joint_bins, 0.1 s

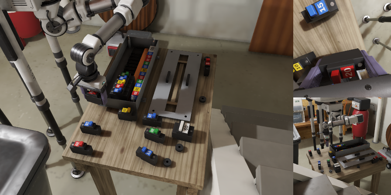R joints -15 103 89 138 81 82 -12, 433 -262 90, 1 0 -100, -95 33 0, 75. Torso joints 602. Base. Camera 711 -937 856, -7 67 -74, 100 7 -4

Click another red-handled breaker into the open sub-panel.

111 125 123 132 127 133 137 152 129 128 128 128
